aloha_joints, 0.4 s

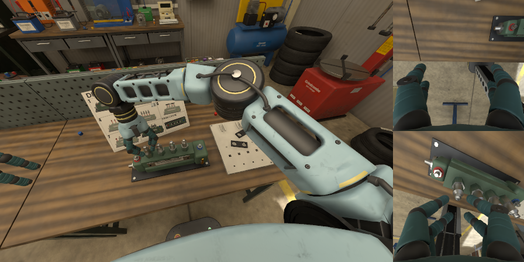R joints 103 -15 -108 57 123 -90 135, 410 113 182, -23 -9 -97, 38 -92 0, 30, tips 18 -24 131, 19 22 131, -19 18 130, -19 -18 130. L joints 119 97 -89 124 -75 116 -59, 315 398 306, 0 0 -100, 0 -100 0, 112, tips 19 66 131, 19 -66 131, -19 -66 131, -19 66 131. Torso joints 783. Base. Head -13 52. Camera 127 -14 596, 60 -14 -78, -22 -98 0
[2.069, 1.688, -1.558, 2.171, -1.316, 2.019, -1.029, 1.00, 0.019, 0.066, 0.131, 0.019, -0.066, 0.131, -0.019, -0.066, 0.131, -0.019, 0.066, 0.131, 1.798, -0.261, -1.882, 1.002, 2.142, -1.562, 2.353, 0.27, 0.018, -0.024, 0.131, 0.019, 0.022, 0.131, -0.019, 0.018, 0.130, -0.019, -0.018, 0.130, 0.783, 0.000, 0.000, 0.000, -0.221, 0.900]

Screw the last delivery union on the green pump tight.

[2.069, 1.686, -1.557, 2.171, -1.316, 2.020, -1.028, 1.00, 0.019, 0.066, 0.131, 0.019, -0.066, 0.131, -0.019, -0.066, 0.131, -0.019, 0.066, 0.131, 1.820, -0.319, -1.868, 1.011, 1.968, -1.646, 1.537, 0.34, 0.018, -0.027, 0.131, 0.019, 0.026, 0.131, -0.019, 0.026, 0.131, -0.019, -0.025, 0.131, 0.783, 0.000, 0.000, 0.000, -0.221, 0.900]
